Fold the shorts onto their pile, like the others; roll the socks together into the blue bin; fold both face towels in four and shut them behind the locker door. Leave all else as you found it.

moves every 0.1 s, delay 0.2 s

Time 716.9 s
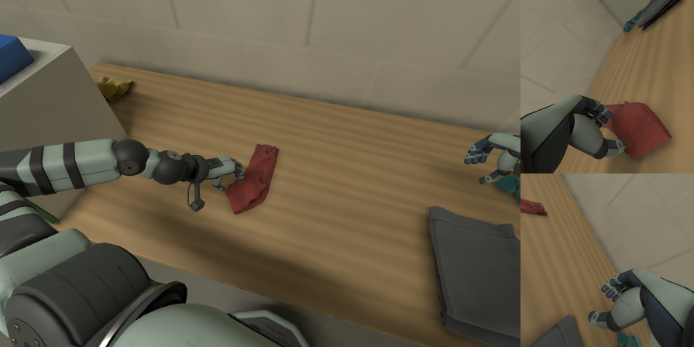C555 R606601320500600500500500600036t513515604i518563606m503563605r489564602e594524231 L476642337514598511420517442040t512487604i518435605m503434606r490434602e387577294 E526554

L520505515497500504500t501495500i500502500
L525507517497500504500t501487498i499507499m500504499r500504500
L526509517496500505500t500498500i500502500m500503500r500502500
L522510515496500506500t500497500i500502500m500502500r500504500
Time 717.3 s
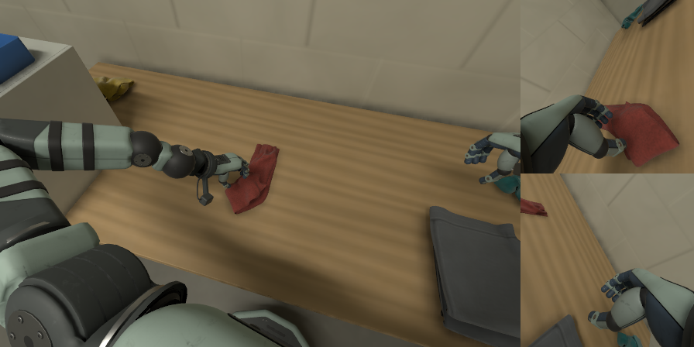C554 R606601320500600500500500600036t513515604i518563606m503563605r489564602e594524231 L480644341510599508420513441037t512485605i518436605m503436605r490436602e397563305 E526554

L515512509496500505500t501488497i500507499m500505499
L507513504497500504500t500501500i500502500m500502500r500502500
L502514501t500492498i500505499m500504499
L500515500500500501500t499508502i500497501m500499501
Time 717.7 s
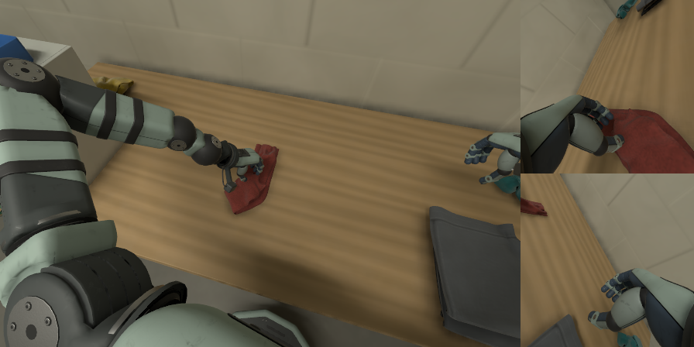C555 R605601319500600500500500600036t513515604i518563606m503563605r489564602e594524230 L489649347502600501419502441025t513478604i518440605m503439605r490439602e415555317 E526554

L499514499
L499512499
L499510499t500503500
L500509499
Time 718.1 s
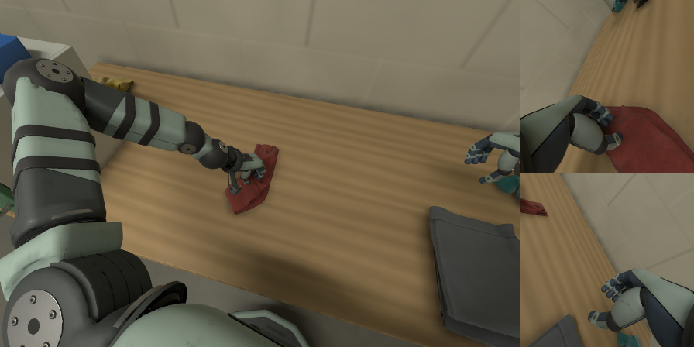C555 R606601319500600500500500600036t513515604i518563606m503563605r489564602e594524230 L490655348500600500419500441024t513478604i518441605m503441605r490440602e420558320 E526554

L500507499
L500505499
L500503499
L499502499
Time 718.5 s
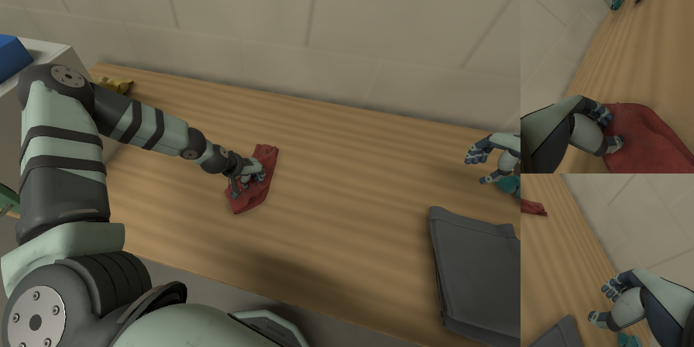C555 R606601319500600500500500600036t513515604i518563606m503563605r489564602e594524230 L490660348500600500419500441028t512481604i518440605m503440606r490440602e421560322 E526554

L499502499
hold
hold
Lt500499501i500502500m500502500r500501500
